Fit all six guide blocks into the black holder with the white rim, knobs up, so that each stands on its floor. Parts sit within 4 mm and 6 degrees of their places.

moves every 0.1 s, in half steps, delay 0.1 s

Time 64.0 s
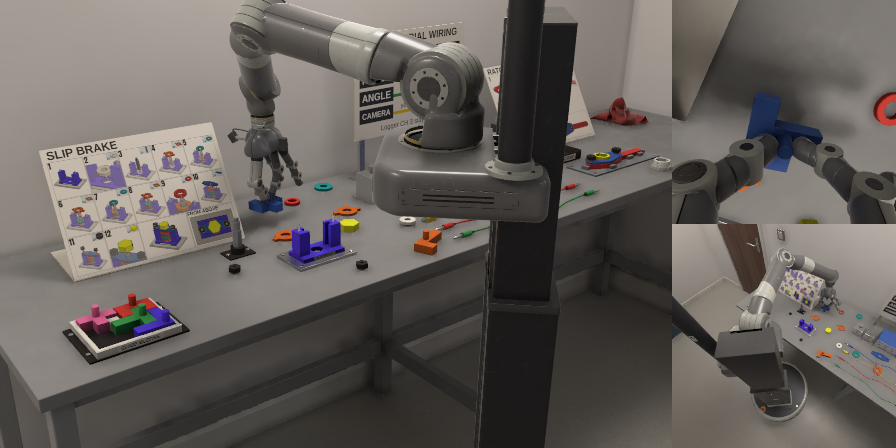C522 R454672732503600504548495588010t500483676i530604672m500516678r470602673e464554644

R488420469500502500500i500499500r500495502
R479418449i500501499r500495502e489440440
R475422431500502500500i500499500e486442427
R468434417498504498500i500497501r500498501
R463448410498504498500
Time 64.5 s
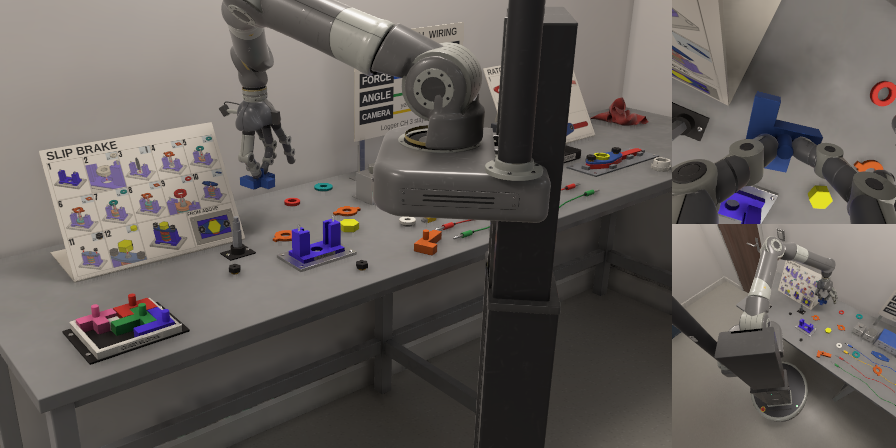C522 R450652722502600505549495587010t500483676i530601674m500516678r470596676e462538631

R461462404498504498500i500496502
R461470400498504498500
R461478398498504498500
R459484396498504500500
R459490396498504500500e500486412
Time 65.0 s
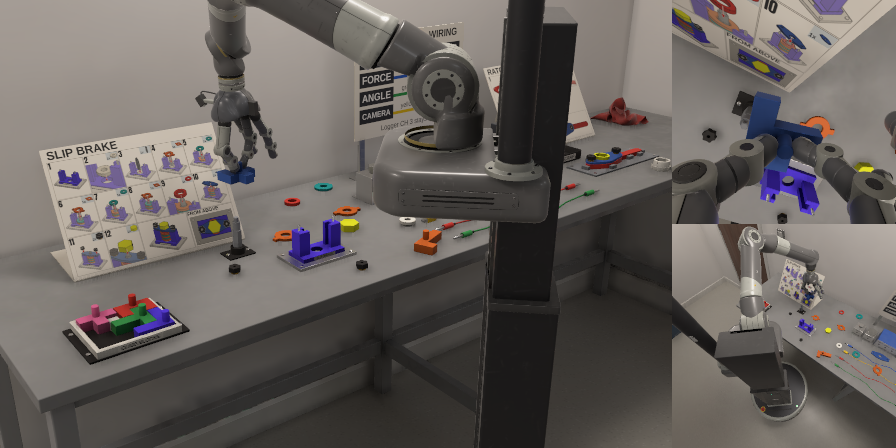C522 R440641696502600504553495585010t500483676i530596676m500516678r470595676e460527608

R459494396498504498500
R461500394498504498500
R461502396500504500500
R461506398500506500500
R459508398
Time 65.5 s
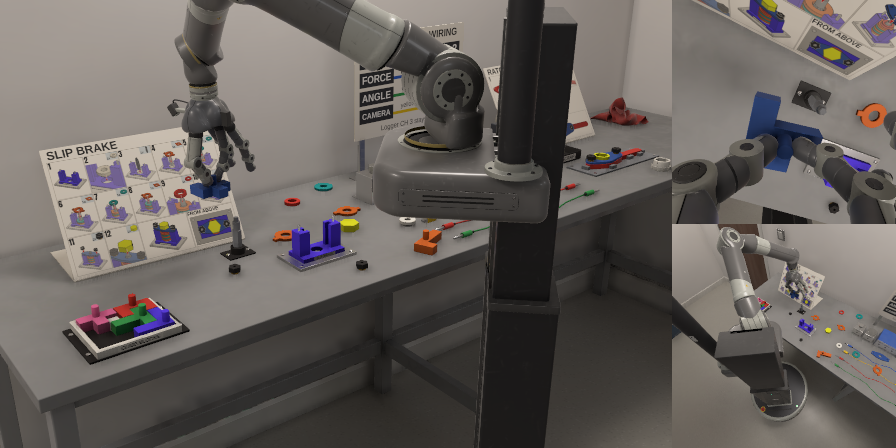C522 R429640667502600504556495582010t500483676i530595676m500516678r470595676e462524584

R459512398498504500500
R461514398498504500500e509516429
R461518398498504500500
R459520396498504500500
R461522400500504500500
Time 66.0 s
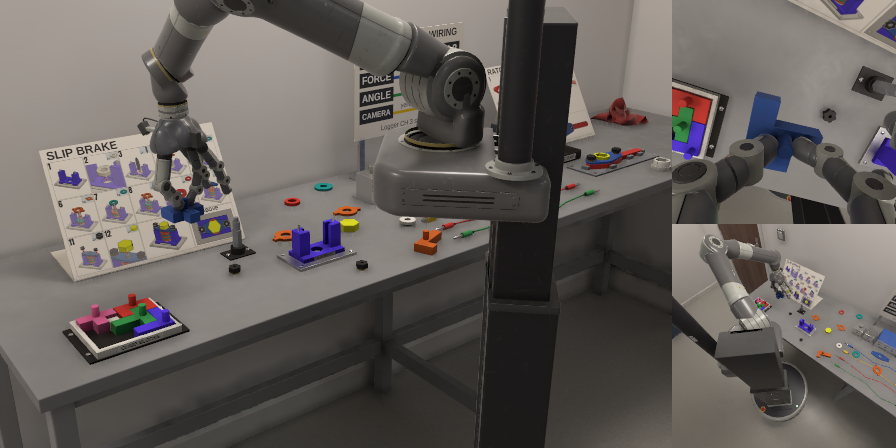C522 R418644639502600504560496580010t500483676i530595676m500516678r470595676e464527564

R461524400500504500500
R461528400498504500500
R461532402498504500500
R461534404500504502500e510540449
R463538404500504502500e510546449
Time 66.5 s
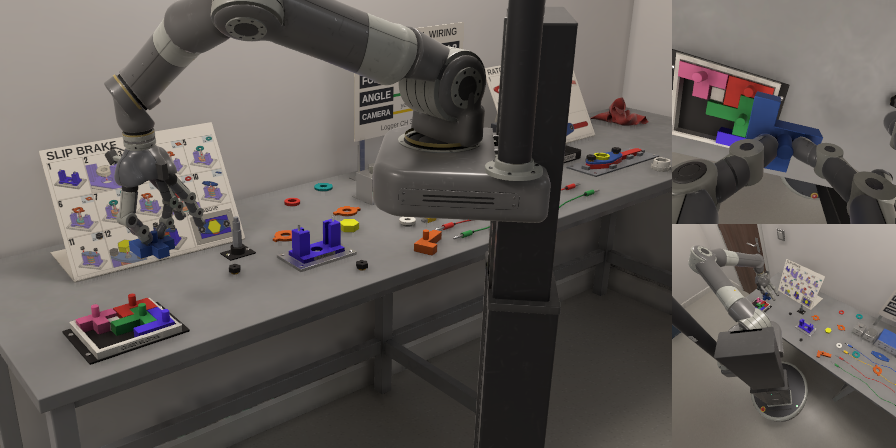C522 R407651611503600503564496577010t500483676i530595676m500516678r470595676e468534549

R465546406498504500500
R468554414498504500500
R475558435
R484558457500502502500
R491552480
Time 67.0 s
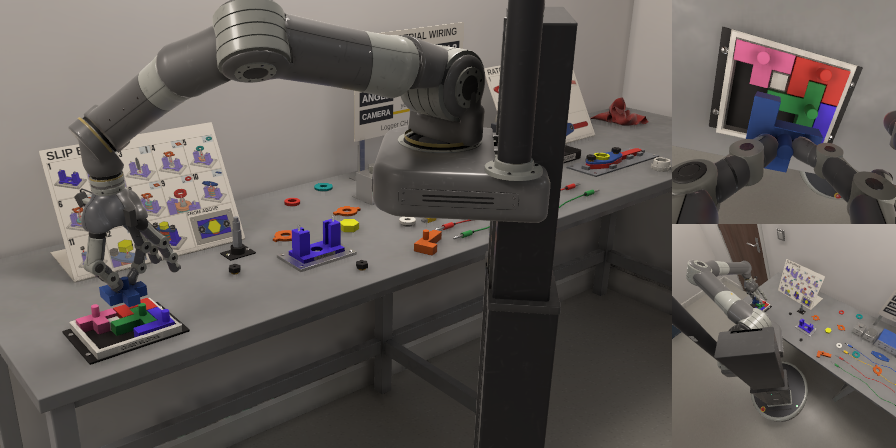C522 R398664587503600503566495575010t500483676i530595676m500516678r470595676e469547539

R498542496
R500528502
R500518502
hold
hold
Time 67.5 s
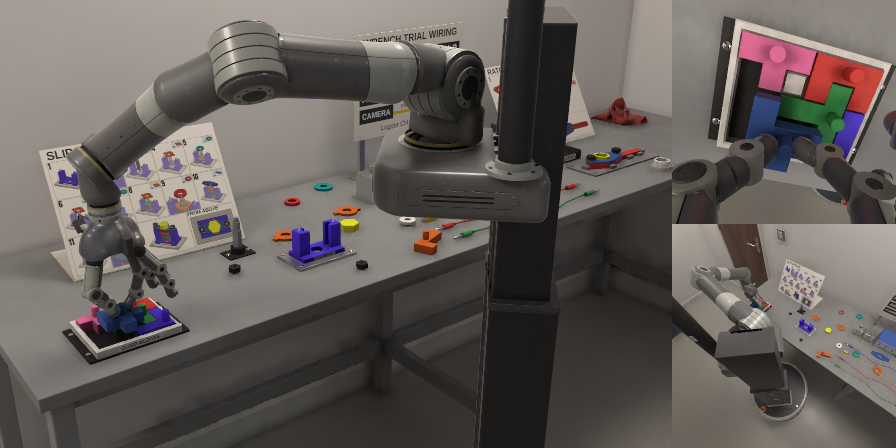C522 R397675585503600503567496574010t500483676i530595676m500516678r470595676e467554538

hold
hold
R500500500
R500504500
R502506500
R502508500
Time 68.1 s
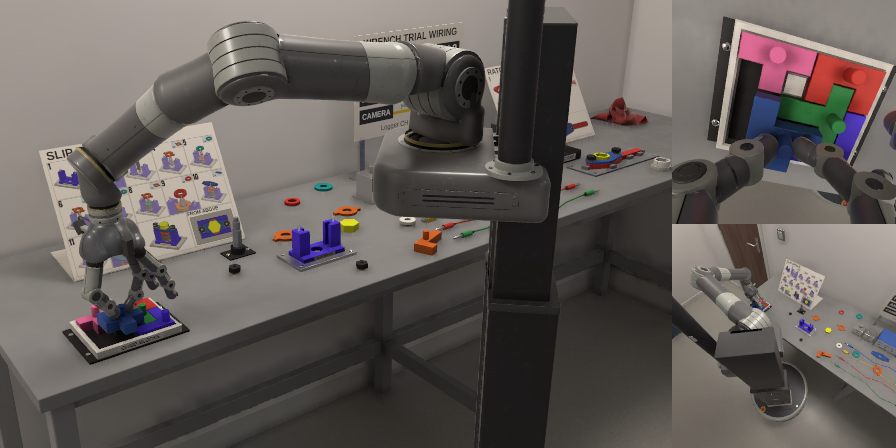C522 R397675585503600503567496574010t500483676i530595676m500516678r470595676e467555538

R500510500
R500510500
R500510500500500502500
R500510500
R500510500
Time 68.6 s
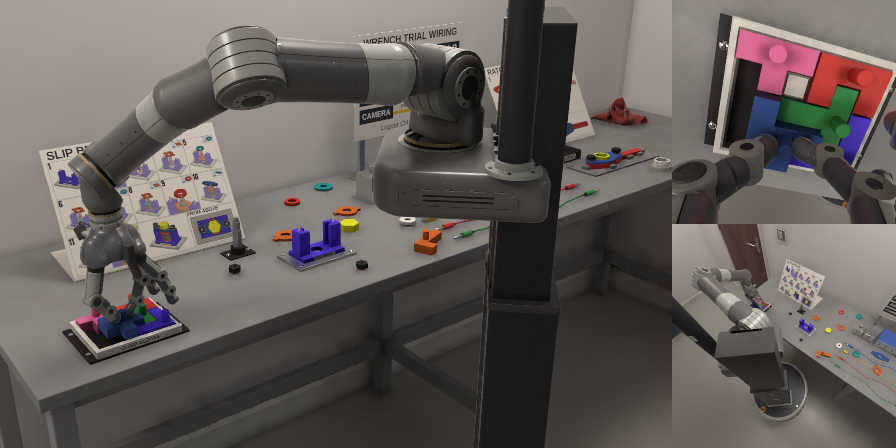C522 R397678584502600503567496574010t500483676i530595676m500516678r470595676e466556538

R502512500
R502514498
R502514498
R500508500
hold
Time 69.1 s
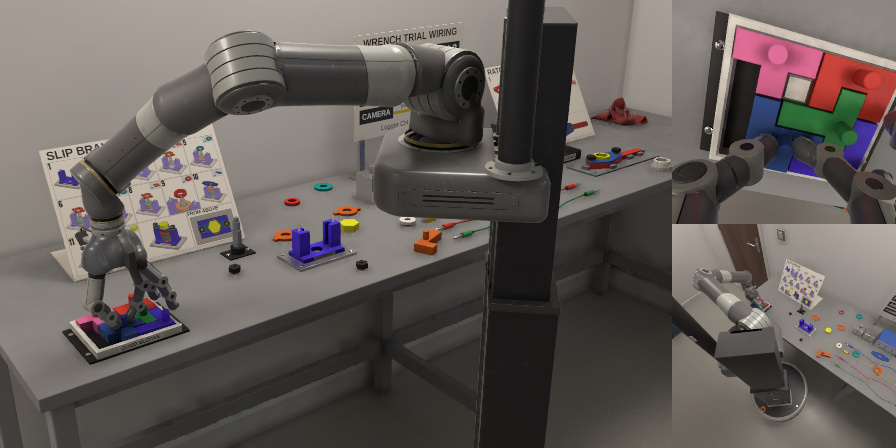C522 R397681585502600503567497574010t500483676i530595676m500516678r470595676e466558539

Re502506496
hold
hold
Rt500504498i500499500m500494498
Rt500502499i500499500m500498499
Rt500499500i500501500m500501500
